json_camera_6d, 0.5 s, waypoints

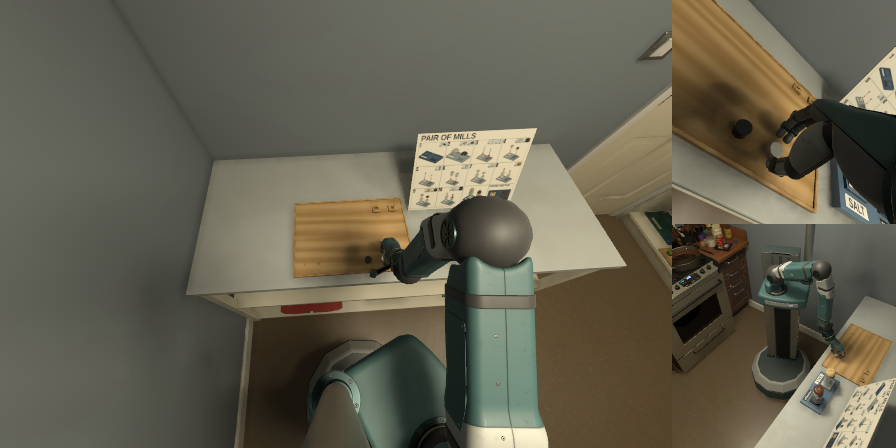R 176 118 900, 0 47 88, 1 -88 47, 33, tips 15 23 124, 24 71 125, 7 72 125. Base. Head 62 62. Camera 885, 0 -47 -88
{"arm": {"position": [0.176, 0.118, 0.900], "rotation": [-1.000, -0.014, 0.004, 0.014, -0.881, 0.472], "gripper": 0.033, "thumb": [0.015, 0.023, 0.124], "index": [0.024, 0.071, 0.125], "middle": [0.007, 0.072, 0.125]}, "base": [0.000, 0.000, 0.000], "head": [1.083, 1.081]}

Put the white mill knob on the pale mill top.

{"arm": {"position": [0.176, 0.122, 0.909], "rotation": [-1.000, -0.014, 0.006, 0.016, -0.882, 0.471], "gripper": 0.038, "thumb": [0.015, 0.020, 0.124], "index": [0.024, 0.073, 0.125], "middle": [0.007, 0.073, 0.125]}, "base": [0.000, 0.000, 0.000], "head": [1.082, 1.081]}
